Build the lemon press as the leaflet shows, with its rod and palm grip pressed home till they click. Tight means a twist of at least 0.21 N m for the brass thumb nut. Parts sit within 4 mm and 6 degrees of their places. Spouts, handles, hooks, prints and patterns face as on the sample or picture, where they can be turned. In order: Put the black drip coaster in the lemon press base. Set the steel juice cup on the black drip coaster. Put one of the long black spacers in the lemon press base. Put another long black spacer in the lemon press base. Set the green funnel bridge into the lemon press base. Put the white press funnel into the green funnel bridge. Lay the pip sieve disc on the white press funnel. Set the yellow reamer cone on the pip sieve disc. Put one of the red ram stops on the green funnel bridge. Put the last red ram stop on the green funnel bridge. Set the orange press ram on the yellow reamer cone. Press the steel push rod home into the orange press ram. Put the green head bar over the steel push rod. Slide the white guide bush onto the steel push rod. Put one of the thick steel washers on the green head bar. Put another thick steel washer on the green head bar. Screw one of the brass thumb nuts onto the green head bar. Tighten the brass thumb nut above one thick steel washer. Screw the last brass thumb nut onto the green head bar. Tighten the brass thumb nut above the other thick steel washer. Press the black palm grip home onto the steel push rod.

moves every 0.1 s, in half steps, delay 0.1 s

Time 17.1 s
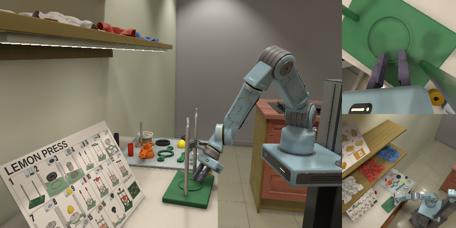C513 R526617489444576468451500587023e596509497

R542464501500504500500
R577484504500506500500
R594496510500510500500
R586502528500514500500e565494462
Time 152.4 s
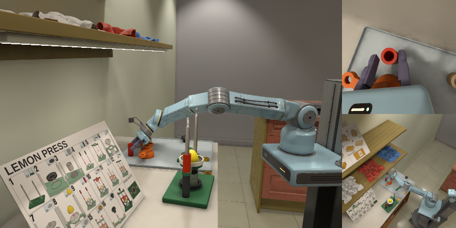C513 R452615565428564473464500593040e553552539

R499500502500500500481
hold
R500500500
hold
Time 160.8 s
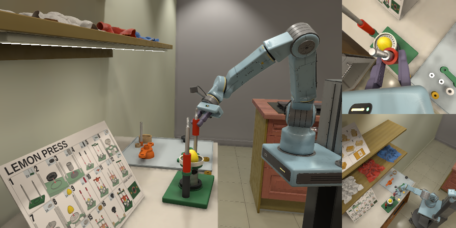C513 R524570503439564453439500579025e618490503

R499564502e468546464
R499552502e473540468
R499538502e481526481
R499522502
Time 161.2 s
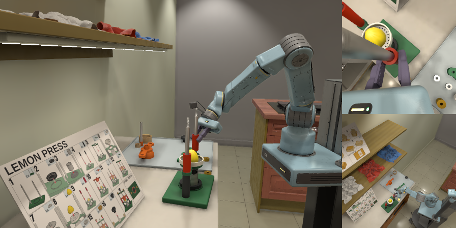C513 R524584503439564453439500579025e610500495

R499510502
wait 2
R500500500
hold
R498498499
hold
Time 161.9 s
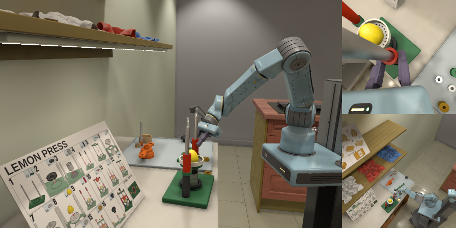C513 R524588503439564453439500579025e609502494

R500500500
hold
R498498499
hold
R498498499500500500510
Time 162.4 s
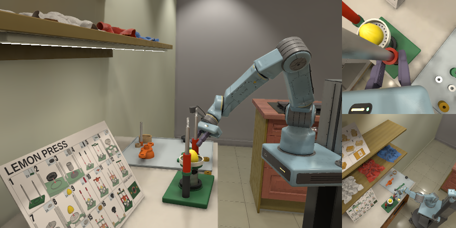C513 R524588503439565453439500579025e609502494

R500500500500500500509
R500500500
hold
R502498501
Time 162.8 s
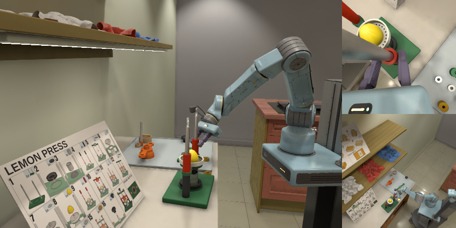C513 R524587503439565454439500579034e609502494

R509496511
R518492523
R532486531
R539482540501504498500
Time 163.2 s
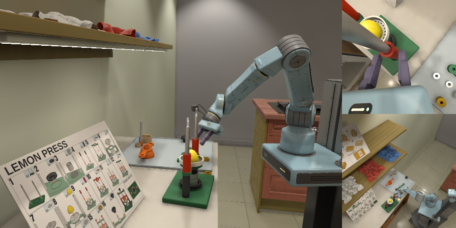C513 R527586506439564453439500579034e609500496

R531484561501512496500
R510492579504518493500
R473508584504520493500
R442522580502520492500
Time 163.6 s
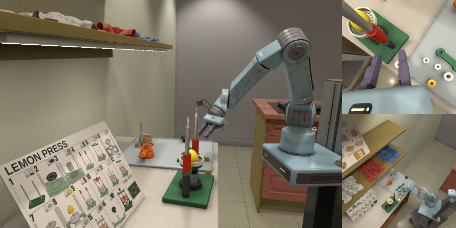C513 R531583521437567461447500585034e611494502

R424532576502518492500e419548509
R423530574504516495500
R424532570504514495500
R424532570502514494500
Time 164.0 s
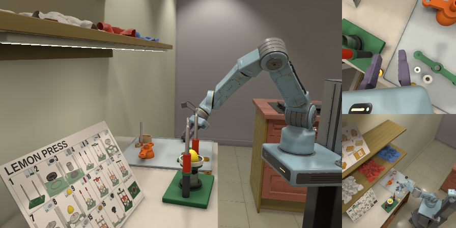C513 R515590537436571471459501591034e595502505

R424530572501516496500
R422530571503516497500
R423532569504514495500e436560529
R425530568502514494500e441560533
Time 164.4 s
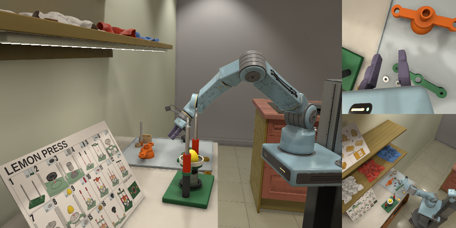C513 R498597553436574479469500595034e579514512

R434524558501512496500e451552534
R446520550503510499500
R461514536503508499500
R473510525501506498500
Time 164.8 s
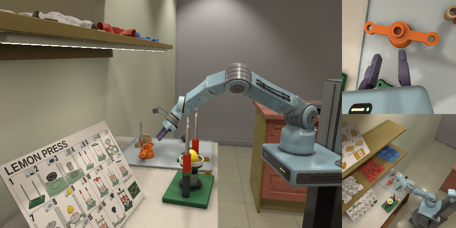C513 R485602566437576486478500598034e568525519

R488504511
hold
R501500498
hold
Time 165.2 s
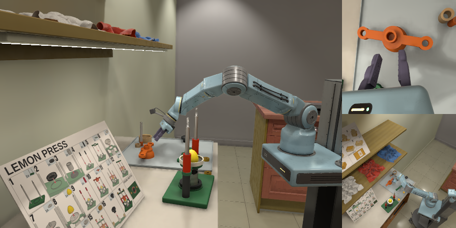C513 R483603568437577487480500598034e566528522

R496500499500500500507
R487504496
R474510496
R460516493
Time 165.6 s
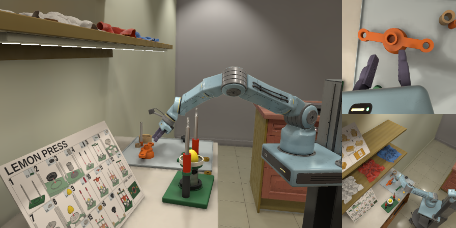C513 R480604567437577487480500598041e565529522

R453520491
R465528493
R479532493499500502500
R491528495
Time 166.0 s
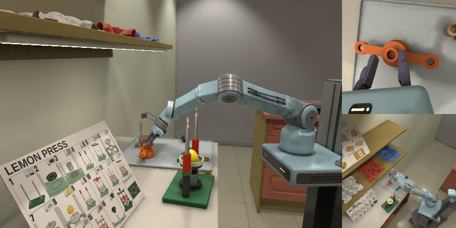C513 R472609566438577487480500598041e561536524

R499522497e496520492
R501512498
hold
hold
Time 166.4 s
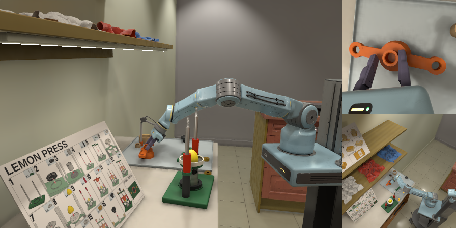C513 R471613565437576487480500598041e560540523

hold
R500500500500500500480
hold
hold
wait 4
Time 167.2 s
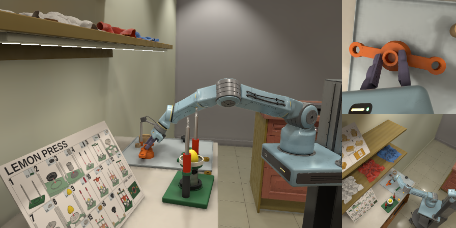C513 R471613565437576487480500598027e560540523

hold
hold
hold
R500500500500500500490
hold
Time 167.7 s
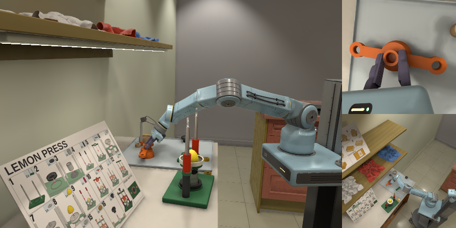C513 R471613565437576487480500598027e560540523

R500498500
R503484499
R503464497
R508440490
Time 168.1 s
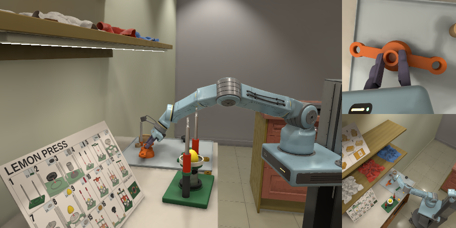C513 R472612565437577487480500598026e560539523

R516426478500502500500
R528420454
R538424437500502500500e554444446
R541428432500502500500e559450442
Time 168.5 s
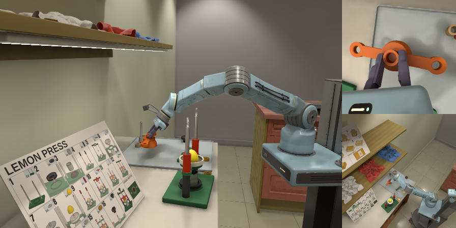C513 R476596558437576488481500598026e567528518

R542428430500502500500
R542424430500502500500
R543426428500504500500
R543428428
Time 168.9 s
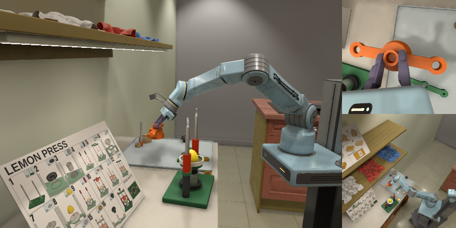C513 R485580542437577489482499598026e581516507

R542428430500502500500
R541428432e570468460
R542428430500502500500
R543428428500504500500
